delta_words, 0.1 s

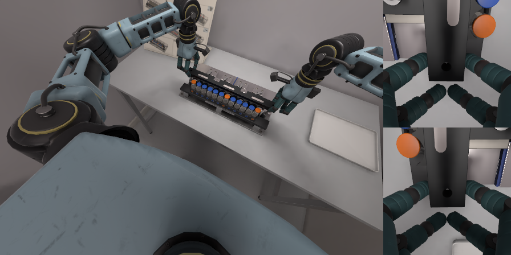R 334 413 288, 0 100 0, 52 0 86, 30, tips 19 -23 131, 19 24 131, -19 8 127, -19 -8 126. L -15 413 497, 0 100 0, -51 0 -86, 31, tips 19 23 131, 19 -24 131, -19 -9 127, -19 8 127. Base. Camera 549, 0 90 44, 100 0 0

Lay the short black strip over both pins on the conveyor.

R left 1 down 6 tipaway 0 close 15t500510498i501483495m500501500r500499501 L down 6 near 1 close 15t500493498i501512497m500497501r500504501 B500500500
